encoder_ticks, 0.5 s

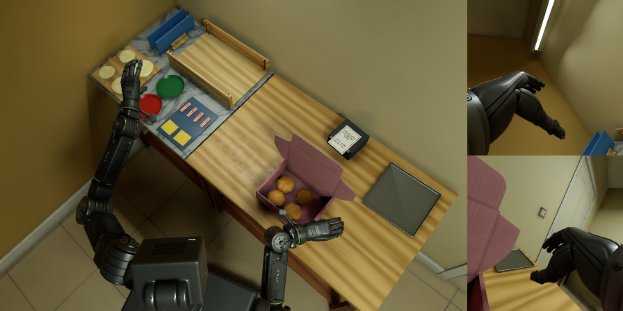R joints -7 -1 -18 127 -72 -78 75, 448 -260 201, 57 -41 -72, 24 -75 62, 50, tips 13 8 105, 17 70 105, 3 71 106, -11 71 102, -23 73 92. L joints 23 51 -2 95 -13 -24 62, 640 495 403, 88 24 -41, -38 -16 -91, 81, tips 13 10 103, 18 -89 104, 3 -90 105, -11 -90 102, -24 -88 86. Torso joints 811. Base. Camera 58 -169 1382, 38 23 -90, 39 -92 -7
1965,2038,1849,3492,1230,1165,2898,50,13,8,105,17,70,105,3,71,106,-11,71,102,-23,73,92,2305,2631,2029,3127,1903,1774,2752,81,13,10,103,18,-89,104,3,-90,105,-11,-90,102,-24,-88,86,811,0,0,2048

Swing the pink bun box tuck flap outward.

1964,2039,1850,3494,1231,1165,2898,50,13,8,105,18,70,106,3,71,106,-11,71,102,-23,73,92,2303,2633,2029,3131,1904,1771,2752,81,13,10,103,18,-89,104,3,-90,105,-11,-90,102,-24,-88,86,811,9,58,1885
